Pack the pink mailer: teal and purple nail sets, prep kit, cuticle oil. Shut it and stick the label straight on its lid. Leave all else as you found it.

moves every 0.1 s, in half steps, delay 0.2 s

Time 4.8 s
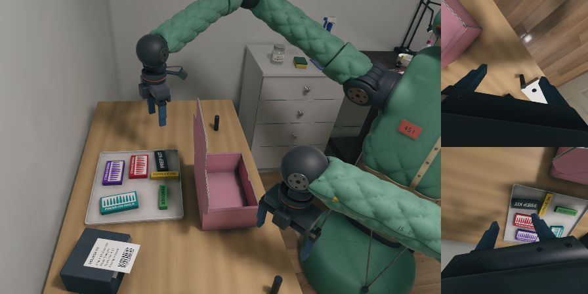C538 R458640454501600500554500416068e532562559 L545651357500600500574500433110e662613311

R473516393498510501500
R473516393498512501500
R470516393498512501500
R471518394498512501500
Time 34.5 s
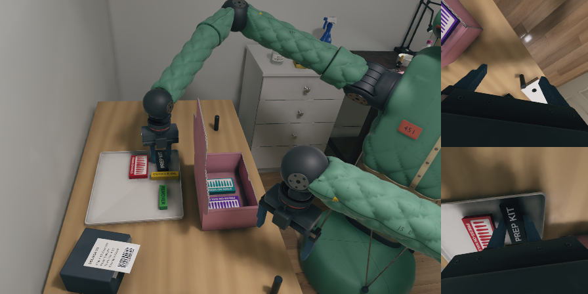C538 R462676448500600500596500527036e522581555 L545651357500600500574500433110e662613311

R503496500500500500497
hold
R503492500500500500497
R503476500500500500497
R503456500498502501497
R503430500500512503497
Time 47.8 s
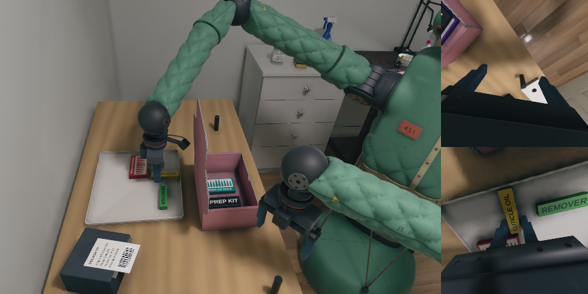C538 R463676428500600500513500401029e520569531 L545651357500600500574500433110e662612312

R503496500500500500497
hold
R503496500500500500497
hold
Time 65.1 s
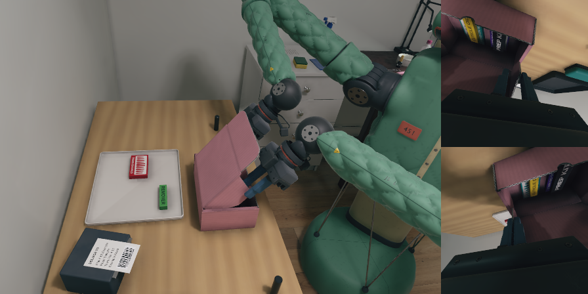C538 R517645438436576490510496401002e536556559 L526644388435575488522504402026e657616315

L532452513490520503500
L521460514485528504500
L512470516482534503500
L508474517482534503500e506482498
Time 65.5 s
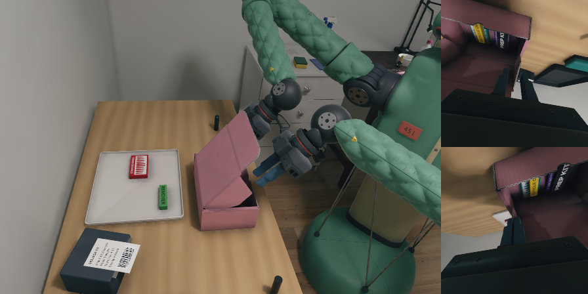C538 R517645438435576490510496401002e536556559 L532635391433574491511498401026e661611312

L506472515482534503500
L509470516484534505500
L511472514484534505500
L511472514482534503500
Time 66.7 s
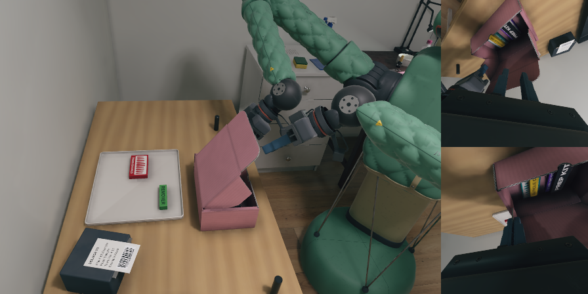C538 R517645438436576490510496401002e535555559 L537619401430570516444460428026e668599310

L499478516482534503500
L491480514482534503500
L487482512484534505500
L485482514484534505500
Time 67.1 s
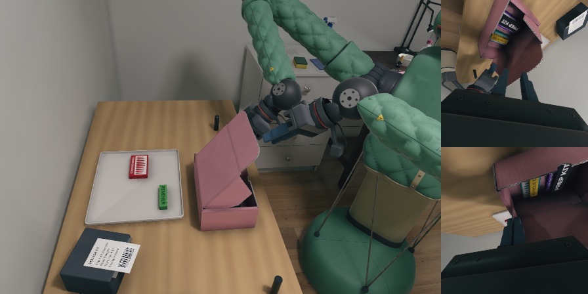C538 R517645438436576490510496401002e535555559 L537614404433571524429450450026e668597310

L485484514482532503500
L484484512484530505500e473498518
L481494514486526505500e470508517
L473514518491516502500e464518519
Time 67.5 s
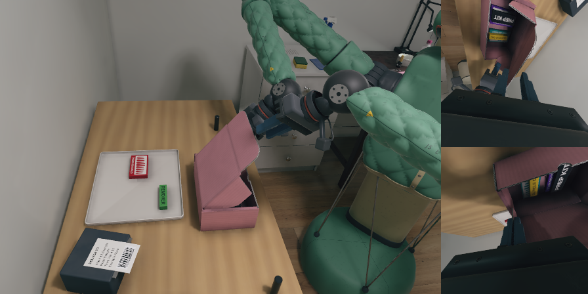C538 R517645438436576491510496401002e535555559 L533612407439573531421444476026e664597313

L472528519496508501500
L475530516
L484518509
L495506504
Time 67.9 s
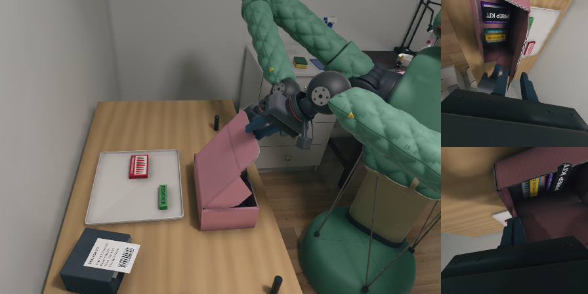C538 R517645438436576491510496401002e535555558 L527615410441574533420441488026e658598316

hold
hold
hold
R502496499498500501540 L503498500500500500474
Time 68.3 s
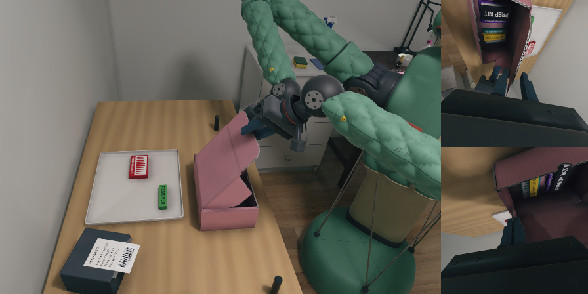C538 R517645438436576490510496401002e535555558 L525617411441573533420441487026e656600317

R503496500498500501540
R503496500498500501540
R503496500498500501540 L503496500
R503496500500500500540
R503496500500500500528
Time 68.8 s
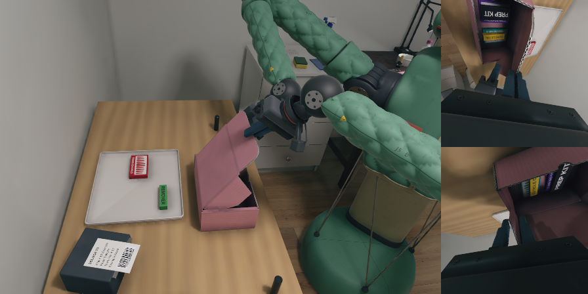C538 R517645438435576490510496401033e535555559 L525617411441573533420441487003e656600317

hold
hold
R508490501
R520478503
R526466515502498499500
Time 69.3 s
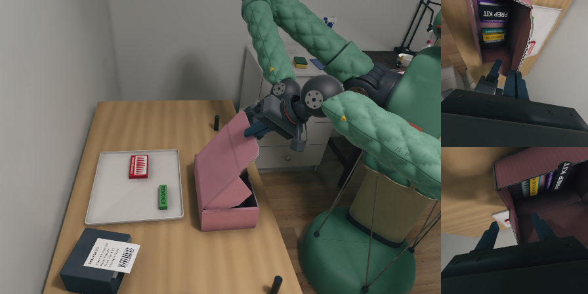C538 R517645438435576490510496401070e535555559 L525617411441573533420441488002e656600317

R527462540504498492500
R515468564505496484500
R502480576506496481500
R489488578506496478500
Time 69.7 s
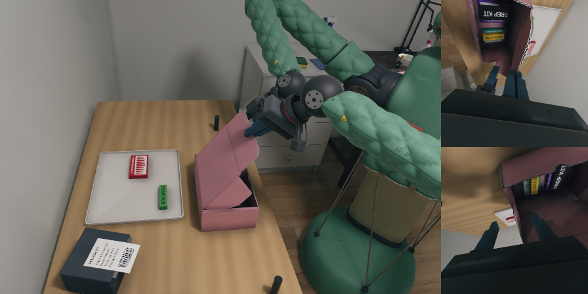C538 R521640442437577490511497401070e538556565 L525617411441573533420441488002e656600317

R472496563508496474500
R454500549509496468500
R434506519509498466500e488532504
R421510494508498464500
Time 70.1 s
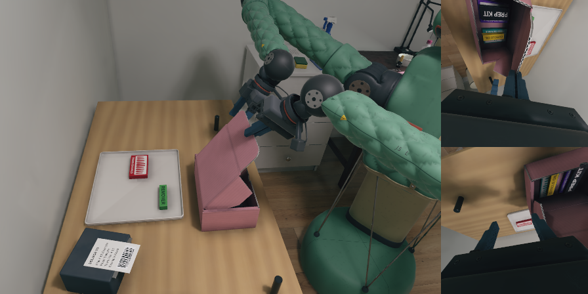C538 R518637457452587491515498401070e541577587 L525617412441573533420441488002e656600317

R415510476506500465500
R413510470505500466500
R418512464505500466500
R429516458506500465500
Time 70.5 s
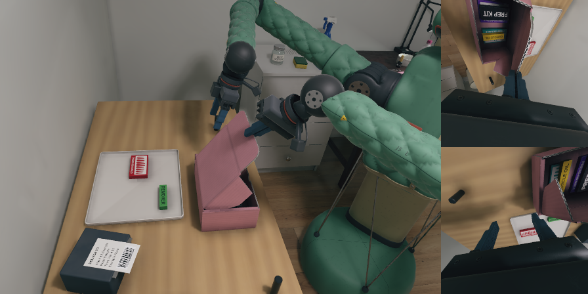C538 R502640457476597496516500401070e539577583 L525617411441573533420441488002e656600317

R449522445506500465500
R469528436505500466500
R490532423505500466500
R504536415505500466500
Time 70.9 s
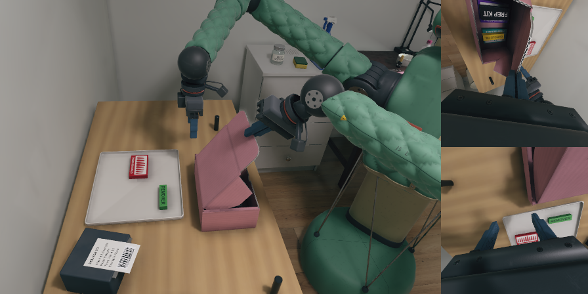C538 R486644448503600501516500401070e532565563 L525617411441573533420441488002e656599317

R514538412505500466500 L504500499499500506500
R518536414504500469500 L506502501500500513500
R519532426504500475500 L510506500497500522500
R519524446502502483500 L514510502496500531500
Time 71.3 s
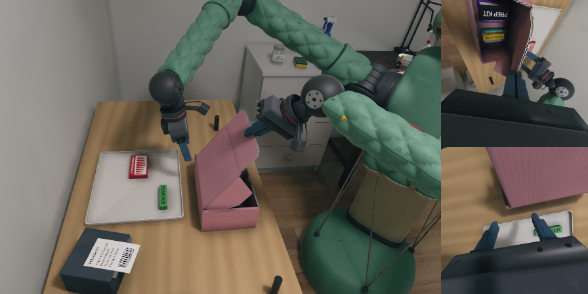C538 R486652430528596505516500401070e524563538 L525617411440573533421440488002e656600317

R520518460 L515510504495500534500
R523516468498500497500 L514510505495500536500
R522514473499500498500 L511510504494500539500
R519512478 L510512503494500539500
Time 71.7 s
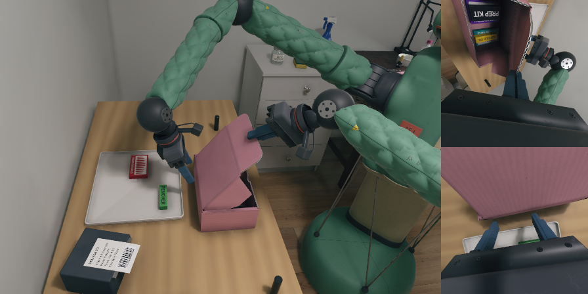C538 R489659417541591507516501401070e520566522 L527620411427560531434425490002e662604313

R514506485 L511512502494500539500
L508514501495500536500
L505516504495500536500
L504516502495500536500
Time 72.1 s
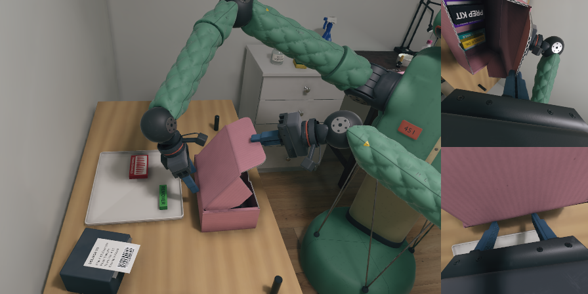C538 R492662412542591507516500401070e519566517 L529622412413539528457410493002e666618309

R504498502 L504518502493502538500
L503516500495502536500
L501516502495500536500
L501516502495500536500
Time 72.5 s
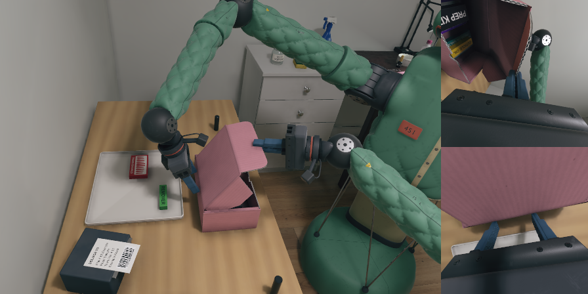C538 R493662412542591506516500401070e519567517 L530625412405516527483401498002e669642309

L500516500495500536500
L499516498495500536500
L497516500495500536500
L497514500495500534500
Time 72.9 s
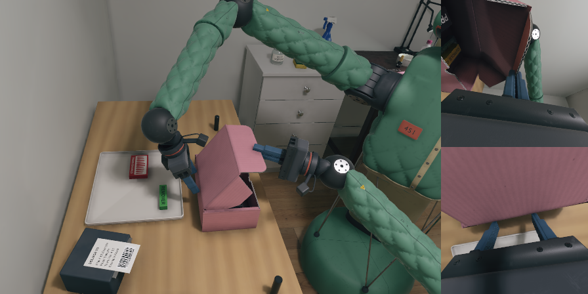C538 R493662412542591506516500401070e519567517 L530629412404491528510400502002e672669316

L499510498496500528500
L500508500497498520500
hold
L502500499
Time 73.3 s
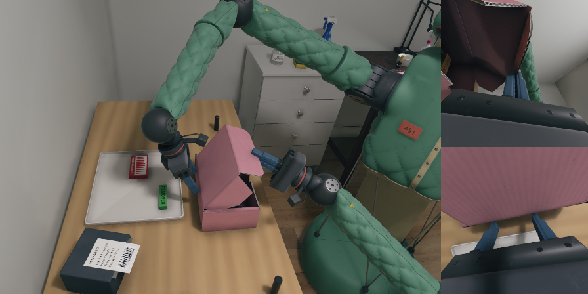C538 R493662412542591506516500401070e519567517 L529632412409470529533406505002e675695330

L502498499500500500500
hold
hold
L493518498500500500540
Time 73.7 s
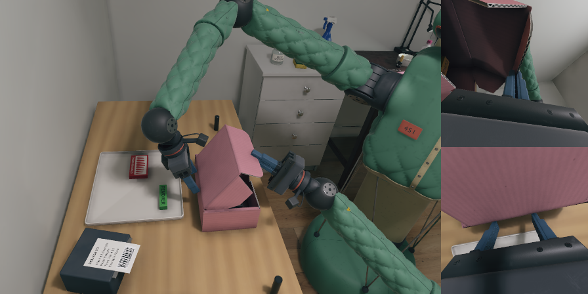C538 R493662412542591507516500401070e519567517 L529633412410466529537407506002e676700333

L488536497500500500540
L489536498501500492540
L494522499502500483540
L506506501504500475522
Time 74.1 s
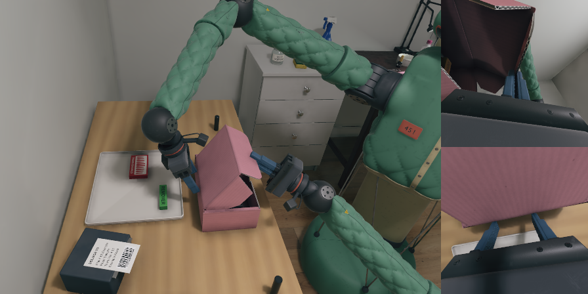C538 R493662412542591506515500401070e519567517 L529636412411465529539408506006e676704336

L511508502505500466500
L514506502505500464500
L514508502505500464500e488376434
L511510502504500462500e485376444
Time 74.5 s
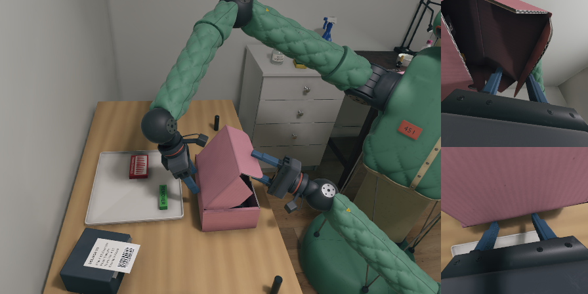C538 R493662412542591507516500401070e519567517 L528640412406479528522403503050e676690326

L511508502504500462500e485380454
L511510502504500462500e486382461
L511508502505500464500
L510508503507500462500
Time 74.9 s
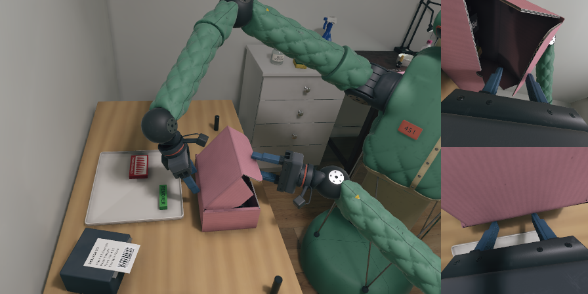C538 R493662412542591507516500401070e519567517 L531642412404504527496400499050e674666314

L510508503506500461500
L510508503504502462500
L508508501504500462500
L508508501507500462500
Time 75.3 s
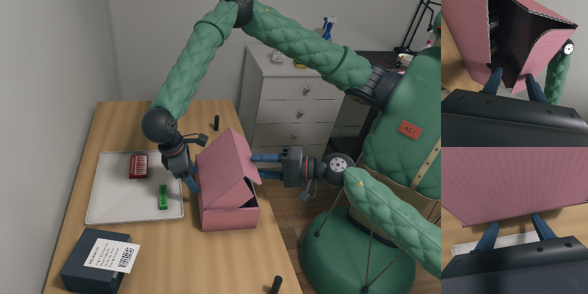C538 R493662412542591507516500401070e519567517 L533644412408528528469405495050e671643309

L508508501507500462500
L507512502507500462500
L507518502505500464500
L505522504504500469500e476458515
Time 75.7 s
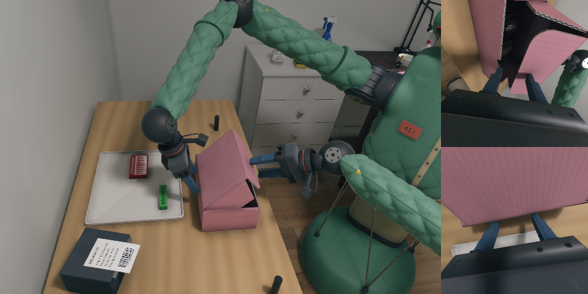C538 R493662412542591507516500401070e519567517 L534646412419551530445417491050e668623308

L504528502503502478500
L504536502500502487500
L507538502501500494500
L507538502
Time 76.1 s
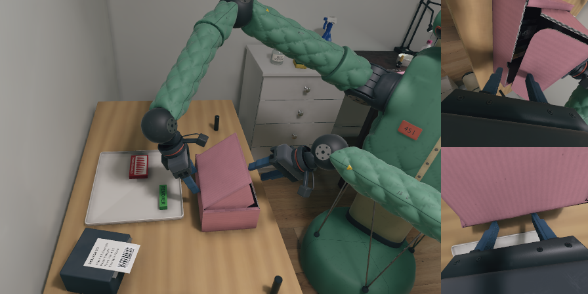C538 R493662412542591507516500401070e519567517 L535651413432566532428431488050e665614310

L505532504
L502520503
hold
hold
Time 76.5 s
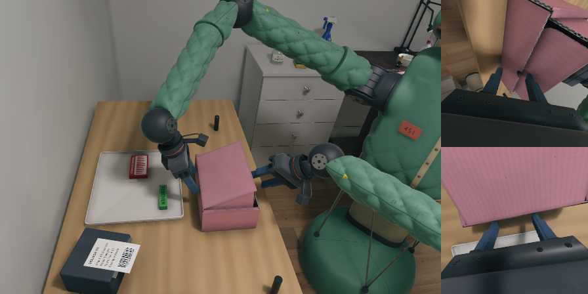C538 R493662412542591506515500401070e519567518 L537659413434568532426433488050e665618309

hold
R504496502500498500460 L512486499500500500474
R503494500500498500460 L524472495499500498500
R496480501500498500460 L519452496494498489500
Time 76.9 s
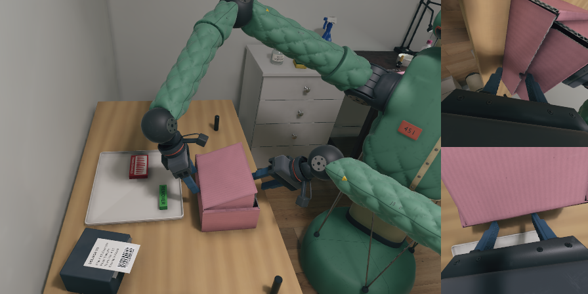C538 R493662412542591506516500401070e519567518 L537660413434568532426433488049e665618309

R488466504498494501472 L510438500490496480500
R486464515495484504500 L500430507488494471500e460414533
R489470526494472505500 L493428508488492467500e451410544
R493474530493466508500 L493428508485492466500e447414552
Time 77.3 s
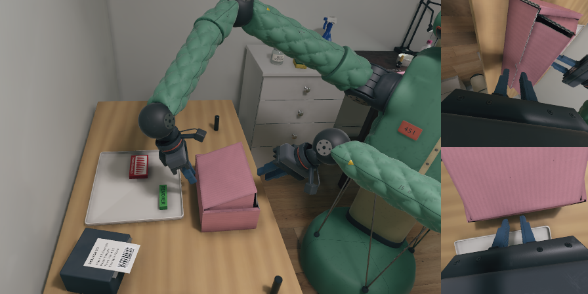C538 R491658413541591507519499402023e520566518 L540650412441576527420441489024e665609310

R494478532492464509500 L492434506485494466500e446430555
R494474532492464509500 L478452504486494465500e437448562
R494474532490464507500 L461476501486492465500
R493476530492462506500 L447500499486492465500
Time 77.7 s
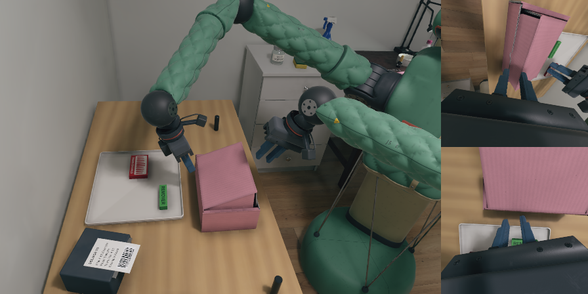C538 R488653419534593511543495410023e520565524 L538636413461591516408462490024e656589320

R493478530493464508500 L440512497486492468500
R493474530492464509500 L440518497486492468500
R494474532490464507500 L449522498487492472500
R494474532492464506500 L473534500491496482500e446522555
